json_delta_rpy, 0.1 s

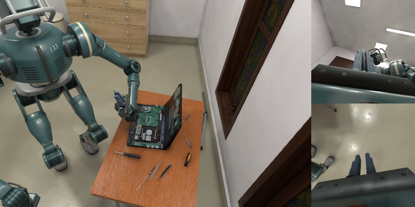R 521 -299 62, 0 1 -100, 76 -65 -1, 14. L 370 214 378, -1 -35 94, -81 55 20, 9. Base. Camera 1032 -117 1069, -53 46 -71, 61 79 5

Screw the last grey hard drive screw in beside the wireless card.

{"left": {"grip": 0.00}, "base": {"forward": 0.0, "left": 0.0, "turn_left": 0.1}}
